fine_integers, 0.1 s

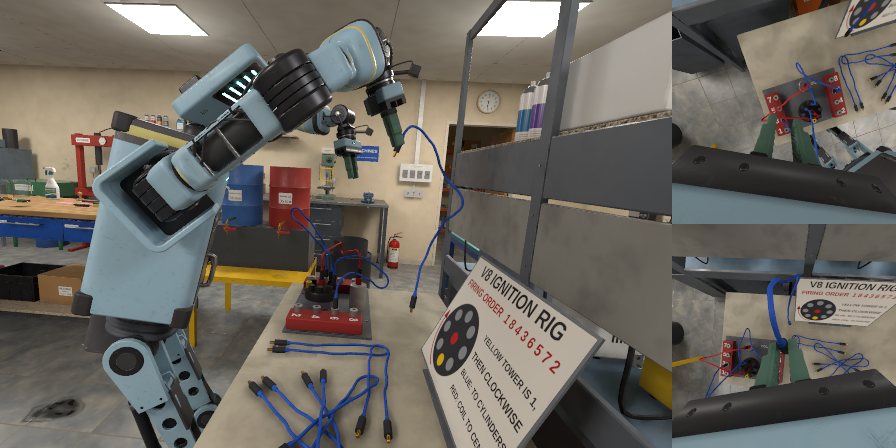R 518 -245 532, 40 -1 -91, -4 -100 0, 13. L 538 127 442, 17 -21 -96, -77 -64 0, 21. Base. Camera 169 -977 455, 27 95 -16, 96 -27 5
51829,-24474,53180,30693,-627,6482,1327,53832,12747,44222,27214,-12663,3725,2127,0,0,0

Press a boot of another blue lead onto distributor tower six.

54631,-21877,51633,30371,-624,7854,0,53819,12730,44235,27211,-12665,3731,2127,6,-3,-2
